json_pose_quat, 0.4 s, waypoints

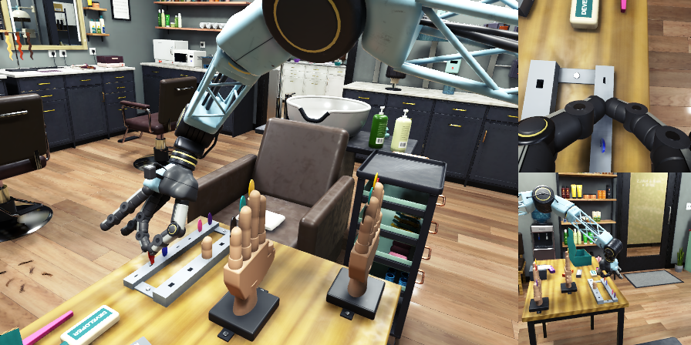R 891 45 69, -3 58 -82, 100 5 0, 0, tips 0 -10 175, 30 111 168, 0 9 177, -30 108 170. Base. Camera 377 466 493, 48 -80 -37, -85 -53 5
{"arm": {"position": [0.891, 0.045, 0.069], "rotation": [0.218, -0.657, -0.691, -0.210], "gripper": 0.000, "thumb": [0.000, -0.010, 0.175], "index": [0.030, 0.111, 0.168], "middle": [0.000, 0.009, 0.177], "ring": [-0.030, 0.108, 0.170]}, "base": [0.000, 0.000, 0.000]}

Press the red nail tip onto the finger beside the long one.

{"arm": {"position": [0.851, 0.034, 0.137], "rotation": [0.210, -0.660, -0.689, -0.213], "thumb": [0.000, 0.008, 0.165], "index": [0.030, 0.109, 0.169], "middle": [0.000, -0.021, 0.160], "ring": [-0.030, 0.109, 0.170]}}
